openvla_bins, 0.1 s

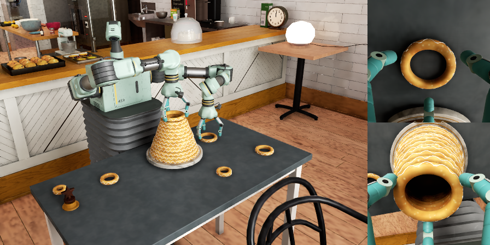R -47 -37 1481, 3 92 40, -100 0 8, 97, tips 0 -58 147, 50 28 147, -48 26 147. L 122 51 1701, 3 92 40, 97 8 -24, 103, tips 0 59 147, 51 -30 147, -52 -30 147. Base. Camera 759, -3 -92 -40

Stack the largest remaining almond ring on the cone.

128 128 128 128 128 128 172 128 125 128 132 130 128 124 130 128 128 131 130 128 128 128 175 128 126 128 126 129 128 130 130 128 128 128 128
